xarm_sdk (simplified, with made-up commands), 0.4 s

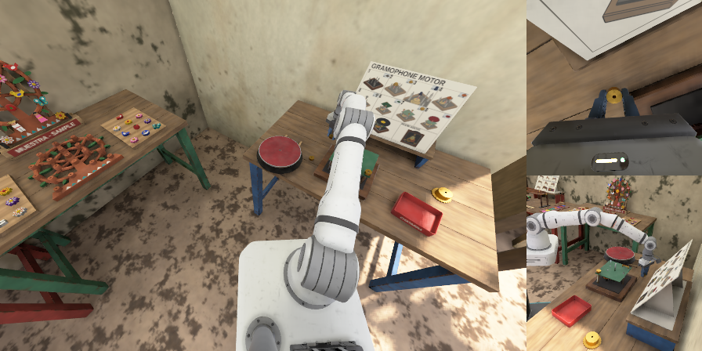R 751 -273 52, -1 0 -100, -84 -55 0, 27. Base. Camera -3 147 740, 58 -2 -81, -4 -100 0
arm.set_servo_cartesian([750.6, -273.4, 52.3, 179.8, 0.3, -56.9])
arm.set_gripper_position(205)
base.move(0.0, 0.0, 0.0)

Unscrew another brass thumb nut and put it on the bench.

arm.set_servo_cartesian([750.2, -273.0, 15.1, 179.8, 0.3, -56.9])
arm.set_gripper_position(0)
base.move(0.4, 0.0, 0.0)
